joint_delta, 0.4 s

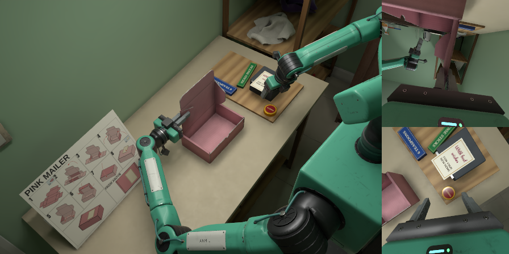R joints 96 64 -111 126 -116 73 -91, 509 -311 147, 29 -9 -95, -35 -93 -2, 82. L joints 46 26 -49 71 137 -58 92, 678 28 179, 2 -100 0, 100 2 0, 7. Torso joints 670. Base. Camera 11 596 1253, 45 -40 -80, -72 -69 -6

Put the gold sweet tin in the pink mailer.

R458495483494442476515500 L500500500500500500501494 B500500500
